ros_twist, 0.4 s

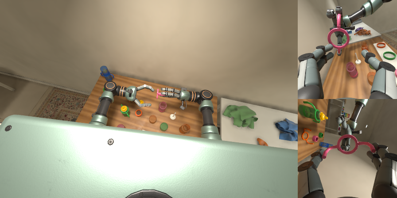R 430 -35 288, 0 100 0, -31 0 95, 111, tips 0 -65 146, 12 67 146, -12 59 148. L 410 35 260, -3 -99 -14, -93 8 -36, 71, tips 0 45 145, 12 -43 146, -12 -43 147. Base. Camera 114 8 874, 42 5 -91, 12 -99 0

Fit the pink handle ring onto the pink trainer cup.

right_twist: {linear: {x: 0.000, y: 0.000, z: 0.000}, angular: {x: 0.00, y: 0.00, z: 0.00}}
right_gripper: {position: 0.097}
right_thumb: {thumb_x: 0.000, thumb_y: 0.000, thumb_z: 0.000}
right_index: {index_x: 0.000, index_y: 0.000, index_z: 0.000}
right_middle: {middle_x: 0.000, middle_y: 0.000, middle_z: 0.000}
left_twist: {linear: {x: 0.023, y: 0.009, z: 0.042}, angular: {x: -0.25, y: -0.05, z: 0.05}}
left_gripper: {position: 0.071}
left_thumb: {thumb_x: 0.000, thumb_y: 0.000, thumb_z: 0.000}
left_index: {index_x: 0.000, index_y: 0.000, index_z: 0.000}
left_middle: {middle_x: 0.000, middle_y: 0.000, middle_z: 0.000}
cmd_vel: {linear: {x: 0.000, y: 0.000}, angular: {z: 0.000}}
